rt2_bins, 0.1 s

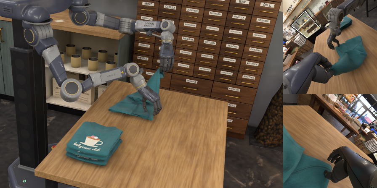R 609 -68 841, 1 1 -100, 100 2 1, 33, tips 15 23 124, 21 71 125, 4 71 125, -13 71 122, -28 74 109. L 598 167 977, 0 -2 -100, -27 96 -1, 0, tips 16 -43 122, 20 -58 125, 4 -54 124, -12 -52 122, -27 -53 109. Base. Camera 884 -1492 1642, -20 87 -44, 96 27 9

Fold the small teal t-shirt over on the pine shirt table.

0 128 128 124 128 128 128 166 128 128 128 128 128 128 128 128 128 128 128 128 128 128 128 128 128 128 128 128 128 255 128 128 128 128 128 128 128 128 128 128 128 128 128 128 128 128 128 128
